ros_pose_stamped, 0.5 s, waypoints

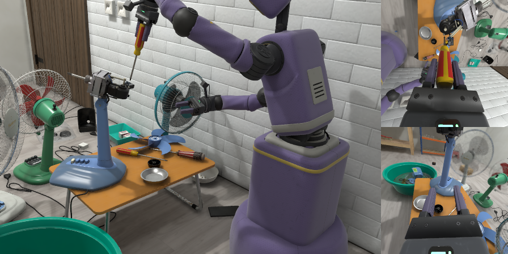R 494 112 520, 30 95 0, 91 -28 31, 36. L 502 301 827, 20 17 -96, 98 2 21, 29. Camera -560 1122 1053, 65 -66 -39, -70 -71 3
right_pose: {position: {x: 0.4941, y: 0.1119, z: 0.5201}, orientation: {x: -0.498, y: -0.503, z: -0.627, w: 0.325}}
right_gripper: {position: 0.0359}
left_pose: {position: {x: 0.5021, y: 0.3007, z: 0.8271}, orientation: {x: 0.687, y: 0.714, z: 0.133, w: 0.013}}
left_gripper: {position: 0.0287}

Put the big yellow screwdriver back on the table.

right_pose: {position: {x: 0.4940, y: 0.1116, z: 0.5204}, orientation: {x: -0.498, y: -0.501, z: -0.628, w: 0.327}}
left_pose: {position: {x: 0.4843, y: 0.2739, z: 0.8428}, orientation: {x: 0.793, y: 0.590, z: 0.147, w: 0.016}}
left_gripper: {position: 0.0002}
